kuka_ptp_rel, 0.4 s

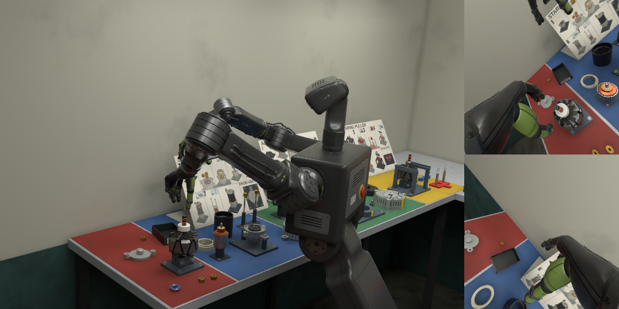R joints 88 25 -63 94 -125 99 -123, 558 -85 310, 0 0 -100, 100 0 0, 96, tips 15 -12 123, 23 106 124, 6 106 125, -10 40 66, -21 39 60. L joints -39 136 40 123 84 -38 52, 449 155 238, -1 1 -100, -90 44 2, 58, tips 15 -13 125, 23 -84 126, 6 -86 125, -10 -40 65, -21 -39 59. Torso joints 441. Base. Camera -454 1569 854, 45 -86 -26, -88 -47 6

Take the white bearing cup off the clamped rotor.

R: PTP_REL {A1 0.10, A2 0.06, A3 0.09, A4 0.19, A5 0.09, A6 0.17, A7 0.08}
L: PTP_REL {A1 -4.98, A2 1.29, A3 1.89, A4 -0.52, A5 -3.78, A6 2.21, A7 -0.54}
L: GRIP(65.0)
L: SET_thumb({thumb_x 0.0, thumb_y 2.0, thumb_z 0.1})
L: SET_ring({ring_x 0.0, ring_y 0.0, ring_z 1.6})
L: SET_little({little_x -0.9, little_y 0.0, little_z 0.5})
